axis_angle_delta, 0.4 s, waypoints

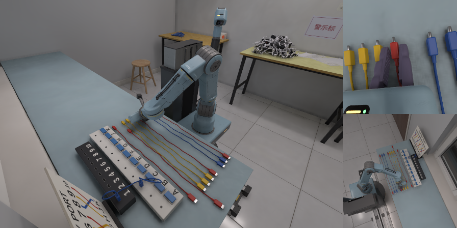R -139 -408 14, -79 0 -61, -1 100 0, 16. Base. Camera 478 -782 555, -55 58 -60, 72 70 2

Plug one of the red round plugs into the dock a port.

position: 0.0 0.0 -0.2; rotation: -0.91 0.31 0.29 0.2; gripper: 0.8
base: 0.0 0.0 0.0
